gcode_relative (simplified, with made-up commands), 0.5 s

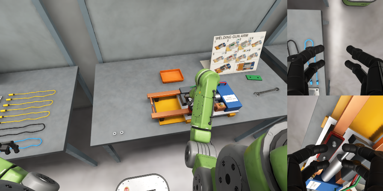R 473 -368 132, 10 -14 -99, 85 53 1, 25, tips 18 -20 130, 18 21 131, -18 20 131, -18 -20 130. L 303 534 183, 0 0 -100, -100 0 0, 45, tips 18 31 147, 18 -30 147, -18 -30 147, -18 30 147. Base. Head -9 54. Camera 104 -10 806, 58 -9 -81, -15 -99 0

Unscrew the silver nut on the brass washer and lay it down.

T1 G91 G1 X-8.2 Y-138.7 Z4.3 A-0.1 B0.2 C-42.7 S25.0
T2 G91 G1 X0.2 Y-0.3 Z0.1 A0.0 B0.0 C0.0 S45.5
